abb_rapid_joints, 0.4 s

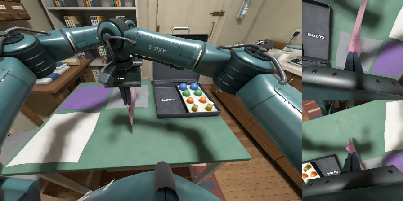R joints 101 -8 -80 75 -81 101 -103, 393 124 172, -1 1 -100, -14 99 1, 2. L joints 107 22 -98 62 -75 96 -132, 574 150 169, -1 0 -100, -14 99 0, 2. Torso joints 261. Base. Head 6 40. Camera 114 8 419, 76 7 -65, 10 -100 0
T_ROB_R: MoveAbsJ [101.3,-7.7,-79.8,75.2,-80.7,100.9,-103.2], vmax, fine, tool0;
T_ROB_R: g_MoveTo 2.2;
T_ROB_L: MoveAbsJ [107.2,21.7,-98.3,61.7,-74.9,96.3,-132.2], vmax, fine, tool0;
T_ROB_L: g_MoveTo 2.1;
Set_torso [261.4];
Set_base [0.0,0.0,0.0];
Set_head [5.6,40.2];

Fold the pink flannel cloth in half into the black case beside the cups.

T_ROB_R: MoveAbsJ [101.3,-7.8,-79.7,75.3,-80.6,100.9,-103.0], vmax, fine, tool0;
T_ROB_L: MoveAbsJ [107.3,21.9,-98.3,62.1,-75.0,96.1,-132.0], vmax, fine, tool0;
T_ROB_L: g_MoveTo 0.0;
Set_base [26.5,-21.8,0.0];
